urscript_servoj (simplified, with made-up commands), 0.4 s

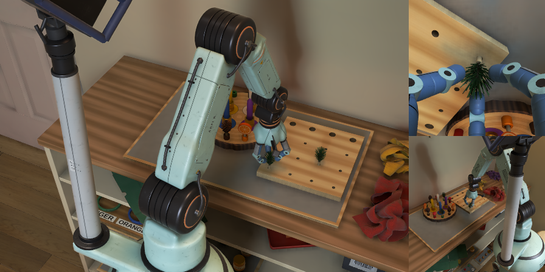R joints 9 24 122 6 21 -107, 425 -61 89, 12 0 -99, -5 100 0, 29, tips 0 -23 147, 19 11 147, -19 11 147. Torso joints 296. Base. Camera -690 -456 1258, 64 35 -68, 45 -89 -4
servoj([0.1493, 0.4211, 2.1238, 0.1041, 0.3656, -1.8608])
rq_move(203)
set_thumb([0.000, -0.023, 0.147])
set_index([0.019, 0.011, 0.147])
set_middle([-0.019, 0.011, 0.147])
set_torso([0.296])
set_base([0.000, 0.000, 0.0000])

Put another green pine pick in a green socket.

rq_move(235)
set_thumb([0.000, -0.013, 0.142])
set_index([0.007, 0.004, 0.140])
set_middle([-0.007, 0.004, 0.140])
